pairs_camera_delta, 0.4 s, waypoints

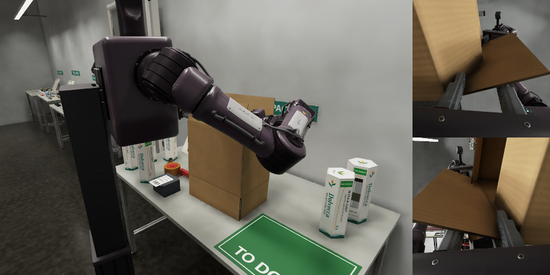R 136 -55 1008, -72 -4 70, 27 90 33, 44. L -76 -124 1212, 69 34 -64, -7 -85 -52, 45. Base. Camera 725, -3 -95 -32

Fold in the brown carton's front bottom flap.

R: position x=+3 y=+2 z=+4 rotation rx=+0.1 ry=+0.1 rz=+0.0 grip=-15 | L: position x=+4 y=+1 z=+5 rotation rx=-0.3 ry=-0.2 rz=+0.3 grip=-18 | base forward=+0 left=+0 turn_left=+0.0
